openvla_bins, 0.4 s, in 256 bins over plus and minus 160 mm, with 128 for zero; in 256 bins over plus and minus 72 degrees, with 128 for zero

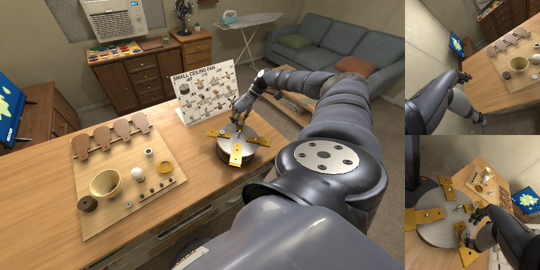R 188 -74 778, 0 63 78, -87 38 -30, 38, tips 15 20 124, 24 73 125, 6 74 125, -10 41 63, -22 39 58. L -466 207 195, 0 64 77, 64 59 -49, 96, tips 15 12 123, 21 -106 124, 4 -106 125, -13 -107 122, -28 -104 102. Base. Head -40 50. Camera 714, 0 -64 -77

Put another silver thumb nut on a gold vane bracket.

76 153 98 128 93 86 102 128 128 128 128 128 128 128 128 128 128 128 130 128 128 128 128 128 128 128 128 128 255 128 128 128 128 128 128 128 128 128 128 128 128 128 128 128 128 128 128 128 128
